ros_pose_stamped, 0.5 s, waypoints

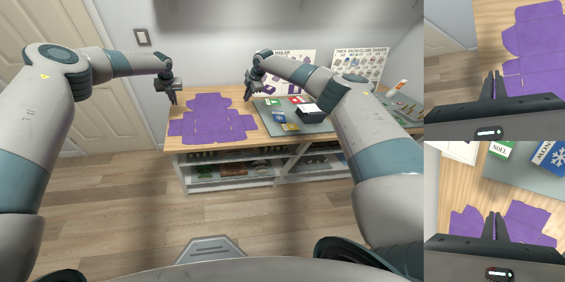R 867 -288 913, 34 3 -94, -93 -16 -34, 7. L 865 140 912, 33 1 -94, 0 -100 0, 6. Base. Head -6 49. Camera 136 -9 1389, 65 -6 -76, -10 -100 0
right_pose: {position: {x: 0.8668, y: -0.2882, z: 0.9125}, orientation: {x: -0.752, y: 0.636, z: -0.122, w: 0.122}}
right_gripper: {position: 0.0066}
left_pose: {position: {x: 0.8653, y: 0.1395, z: 0.9124}, orientation: {x: -0.986, y: -0.002, z: -0.166, w: 0.003}}
left_gripper: {position: 0.0060}
base: {forward: 0.0000, left: 0.0000, turn_left: 0.000}
head: {pan: -0.098, tilt: 0.851}

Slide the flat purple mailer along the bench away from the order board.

right_pose: {position: {x: 0.8731, y: -0.2915, z: 0.8179}, orientation: {x: -0.696, y: 0.692, z: -0.134, w: 0.133}}
right_gripper: {position: 0.0000}
left_pose: {position: {x: 0.8720, y: 0.1329, z: 0.8175}, orientation: {x: -0.982, y: -0.002, z: -0.191, w: 0.000}}
left_gripper: {position: 0.0000}
base: {forward: 0.0001, left: -0.0001, turn_left: 0.000}
head: {pan: -0.095, tilt: 0.850}
